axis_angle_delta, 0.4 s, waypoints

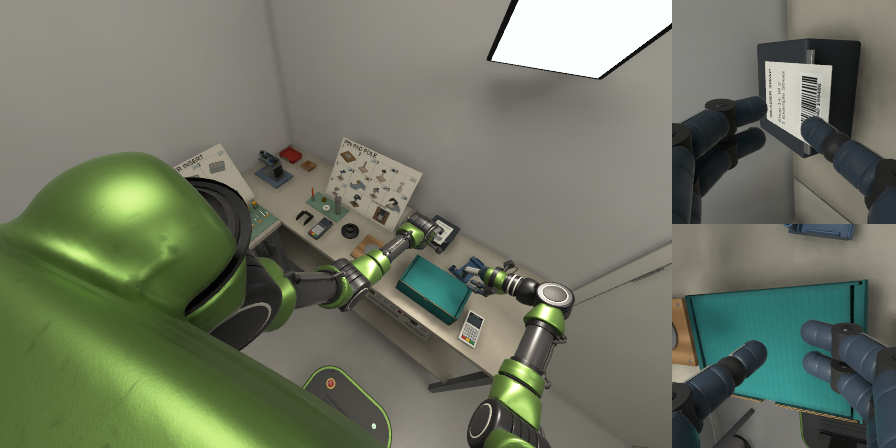R 643 -81 167, 21 40 -89, 0 -91 -41, 22, tips 0 -20 145, 12 19 147, -12 19 147. L 780 93 127, 83 -23 -51, -50 14 -86, 22, tips 0 20 145, 12 -19 146, -12 -19 147. Base. Camera 93 47 928, 47 39 -79, 64 -77 0

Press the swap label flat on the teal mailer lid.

right position: 0.0 0.0 0.0; rotation: -0.23 -0.96 -0.14 0.3; gripper: 2.2; thumb: 0.0 0.0 0.0; index: 0.0 0.1 0.0; middle: 0.0 0.0 0.0
left position: 0.1 -0.1 -2.0; rotation: -0.57 0.53 0.63 0.8; gripper: 2.7; thumb: 0.0 0.3 0.0; index: 0.0 -0.3 0.0; middle: 0.0 -0.3 0.0
base: 0.0 0.0 0.0
